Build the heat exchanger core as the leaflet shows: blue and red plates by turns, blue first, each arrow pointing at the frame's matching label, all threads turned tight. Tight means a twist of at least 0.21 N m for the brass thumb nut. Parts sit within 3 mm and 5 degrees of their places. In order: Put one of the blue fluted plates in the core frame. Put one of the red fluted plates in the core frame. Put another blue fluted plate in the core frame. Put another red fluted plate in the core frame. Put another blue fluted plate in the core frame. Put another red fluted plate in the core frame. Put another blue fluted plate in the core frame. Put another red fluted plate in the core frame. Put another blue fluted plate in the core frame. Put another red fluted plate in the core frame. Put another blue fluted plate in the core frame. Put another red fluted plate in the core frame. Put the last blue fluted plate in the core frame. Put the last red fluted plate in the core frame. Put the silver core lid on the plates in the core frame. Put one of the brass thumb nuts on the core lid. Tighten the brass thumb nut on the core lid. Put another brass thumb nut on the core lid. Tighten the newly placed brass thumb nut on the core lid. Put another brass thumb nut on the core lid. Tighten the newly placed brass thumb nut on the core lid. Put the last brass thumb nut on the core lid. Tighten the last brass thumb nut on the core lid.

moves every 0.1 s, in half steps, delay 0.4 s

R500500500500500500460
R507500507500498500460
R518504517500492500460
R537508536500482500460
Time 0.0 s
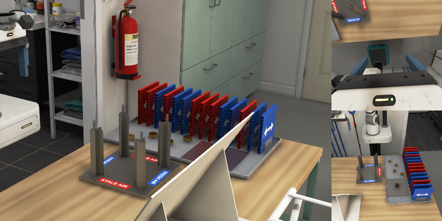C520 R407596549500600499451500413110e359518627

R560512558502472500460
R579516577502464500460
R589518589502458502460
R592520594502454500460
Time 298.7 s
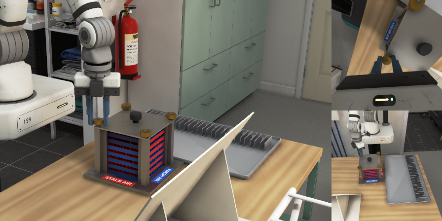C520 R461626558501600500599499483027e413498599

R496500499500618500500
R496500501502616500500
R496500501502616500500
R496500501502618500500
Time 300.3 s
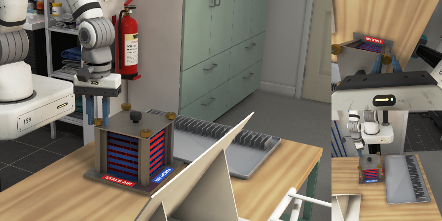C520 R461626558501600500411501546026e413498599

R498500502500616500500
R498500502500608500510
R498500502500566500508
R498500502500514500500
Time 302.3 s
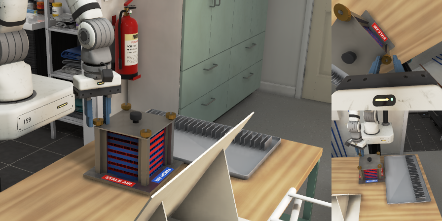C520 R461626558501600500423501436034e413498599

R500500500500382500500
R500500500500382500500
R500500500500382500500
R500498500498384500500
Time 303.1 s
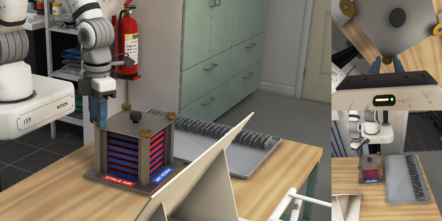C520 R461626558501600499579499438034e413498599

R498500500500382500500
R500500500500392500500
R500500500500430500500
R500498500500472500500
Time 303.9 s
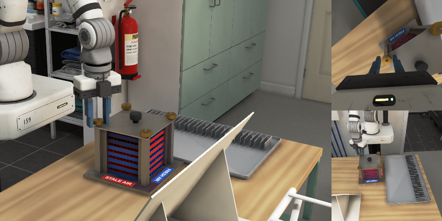C520 R460626558500600500583500556034e413498598

R500500500500552500500
R498500500500592500500
R498500500500614500500
R498500500500618500493
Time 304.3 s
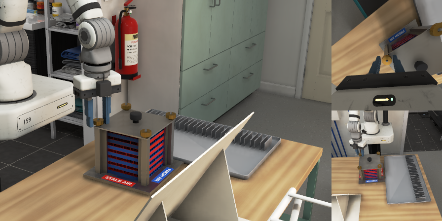C520 R461626558501600500585500553028e413498598

R498500500500618500504
R498500500500618500500
R498500500500618500500
R498500500500618500500
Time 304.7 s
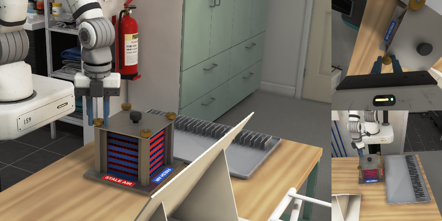C520 R461626558501600500599499483027e413498599

R496500499500618500500
R496500501500618500500
R496500501500618500500
R496500501502616500500
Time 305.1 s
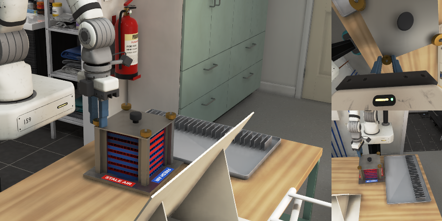C520 R461626558501600500544499410027e413498599

R496500501502616500500
R496500501502618500500
R496500501502618500500
R498500502502618500500
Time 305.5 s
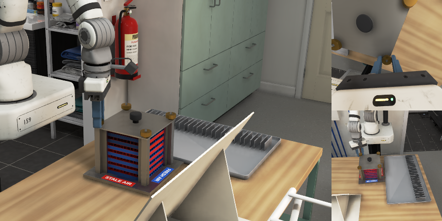C520 R461626558501600499463500407027e413498599

R498500502502618500500
R498500502502618500500
R498500502500618500500
R498500502500618500500
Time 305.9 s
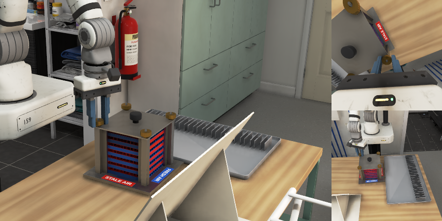C520 R461626558501600499406501465027e413498599

R498500502500618500500
R498500502502618500500
R498500502502616500500
R500500502500616500500
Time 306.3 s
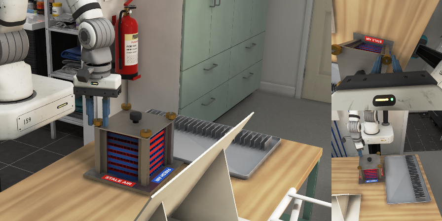C520 R461626558501600499411501547027e413498599

R500500502500618500500
R500500502500610500510
R500500502500566500508
R500500502500514500500
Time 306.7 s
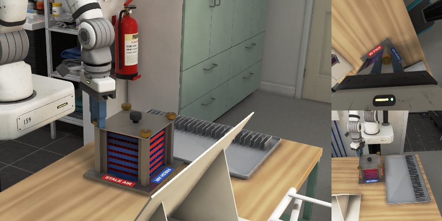C520 R461626558501600499465501594027e413498598

R500500500500454500500
R500500500500408500500
R500500500500386500500
R500500500500382500500
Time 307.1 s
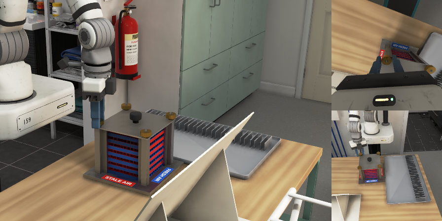C520 R460626558501600499513500599035e413498599

R500500500500382500500
R500500500500384500500
R500500500500384500500
R500498500500382500500
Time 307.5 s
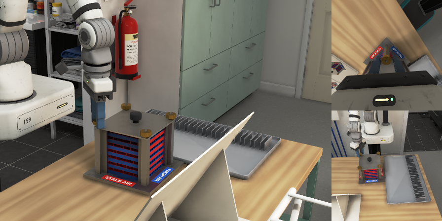C520 R460626558501600499444501583035e413498599

R500498500500382500500
R500500500500384500500
R498500500500384500500
R498500500500382500500
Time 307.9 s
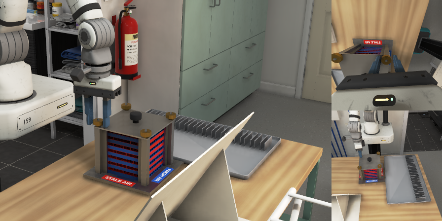C520 R461626558501600500400501503035e413498599

R500500500500382500500
R500500500500384500500
R500500500500384500500
R500500500498382500500
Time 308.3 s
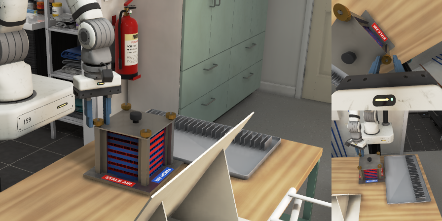C520 R460626558501600500431500428035e413498598

R500500500498382500500
R500498500500382500500
R500498500500384500500
R500500500500384500500
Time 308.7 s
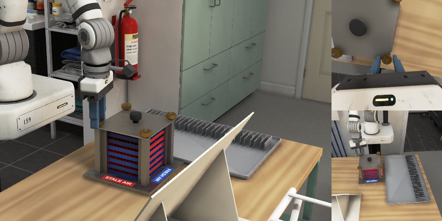C520 R460626558501600500497500400035e413498598

R500500500500382500500
R500500500500382500500
R500500500498384500500
R500500500498384500500
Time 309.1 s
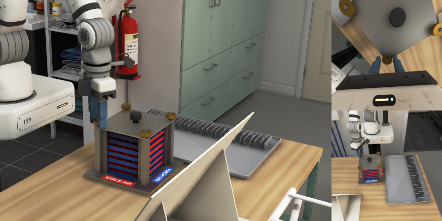C520 R460626558501600500572499430035e413498598

R500500500500382500500
R500500500500390500500
R500500500500430500500
R500498500500472500500
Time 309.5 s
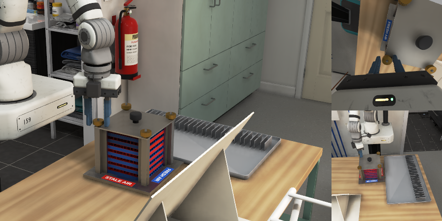C520 R461626558501600499599499517035e413498599

hold
hold
R498500500500504500465
R498500502500516500500
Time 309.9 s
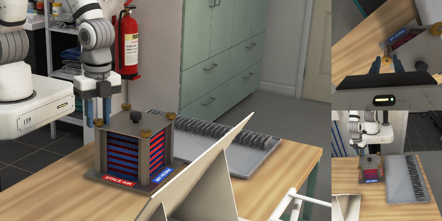C520 R461626558501600500583500556035e413498598

R500500500500554500500
R500500500500592500500
R498500498500612500500
R498500498500616500500
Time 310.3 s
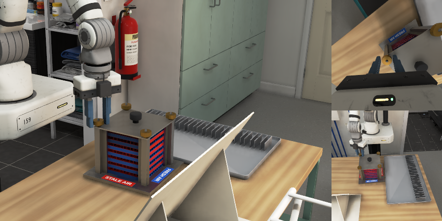C520 R460626558501600500585500553034e413498598

R498500498500618500500
R498500498500618500500
R496500497500618500500
R496500499500618500500
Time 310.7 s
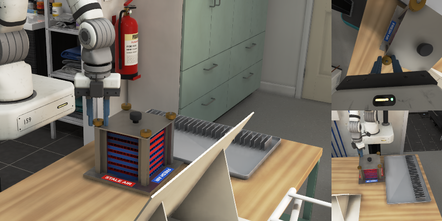C520 R461626559501600500599499483027e413498598

R496500499500618500500
R496500499500618500500
R496500499500618500500
R494500501500618500500
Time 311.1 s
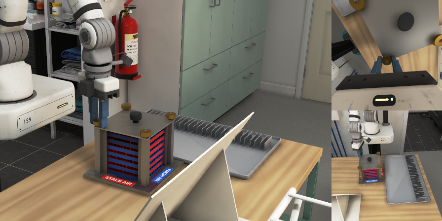C520 R461626558501600500544499410027e413498598

R496500501500618500500
R496500501502614500500
R495500503502596500500
R495500503502576500500
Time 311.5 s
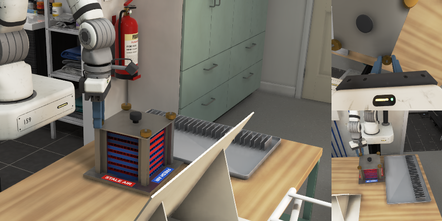C520 R461626558501600499463500407027e413498598

R495500503502564500500
R495500503502562500500
R497500504502562500500
R497500504502562500500
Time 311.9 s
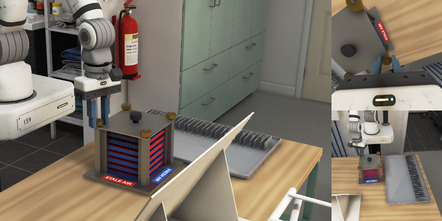C520 R461626558501600499415500448027e413498598

R497500504502562500500
R497500504502562500500
R497500504502562500500
R497500504500564500500
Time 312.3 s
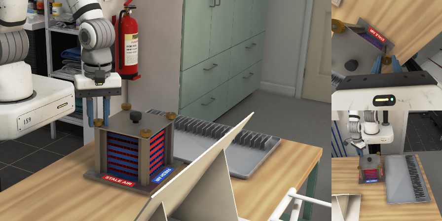C520 R461626558501600499401501484027e413498598

R497500504500564500500
R499500504500562500500
R499500504502562500500
R499500504502562500500
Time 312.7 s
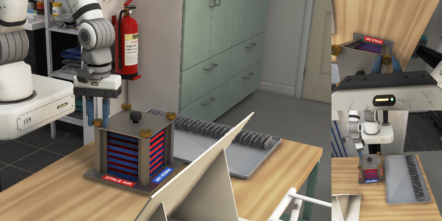C520 R461626558501600499404501528027e413498598

R498500502500564500500
R498500502500562500500
R498500502500562500500
R498500502500562500500
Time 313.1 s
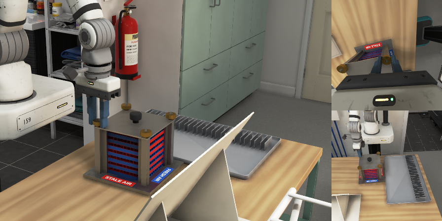C520 R461626558501600500425501566026e413498598

R498500502500564500500
R500500500500488500500
hold
hold
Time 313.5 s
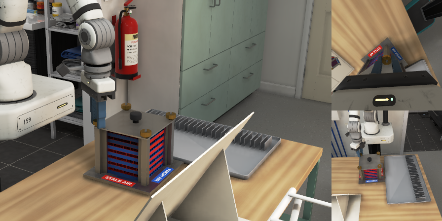C520 R461626558501600499465501594025e413498598

hold
hold
R500500500500504500500
R500500500500508500500
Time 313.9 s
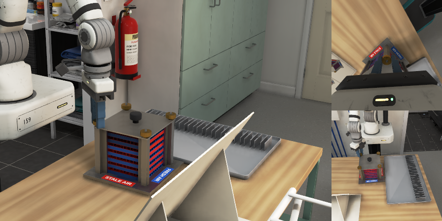C520 R461626558501600499456501590025e413498598

R500500500500508500500
R500500500500506500500
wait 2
R500500500500504500517
hold
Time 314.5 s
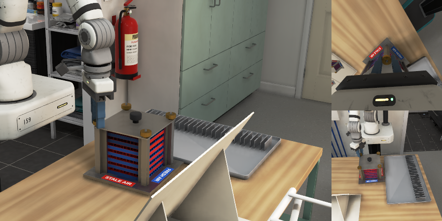C520 R461626558501600499458501591025e413498598

hold
hold
hold
hold
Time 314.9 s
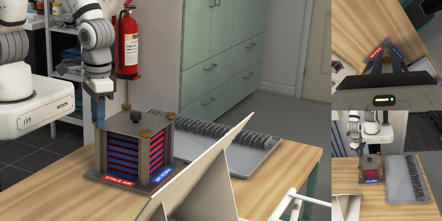C520 R461626558501600499460501592039e413498598

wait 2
R500486500
R498470502500500500540
R493444507500500500540
R486424514500500500540
R469408527500500500540
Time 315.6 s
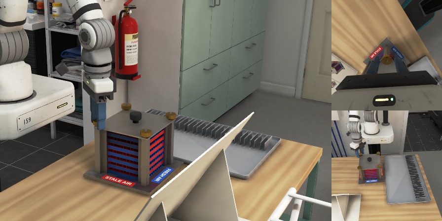C520 R461626558501600499460501592042e413498599

R453404541500500500540
R450412545500500500538
R457428540
R472450526
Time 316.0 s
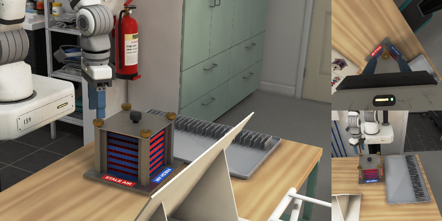C520 R457611561501600499460501592072e402493608

R481470515
R491486507
hold
R500500500
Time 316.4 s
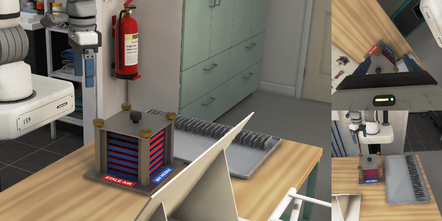C520 R449597568501600499460502592103e386490621

hold
hold
hold
hold
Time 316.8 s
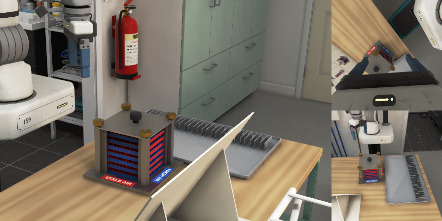C520 R447594570501600499460501592110e385490623

hold
hold
hold
hold
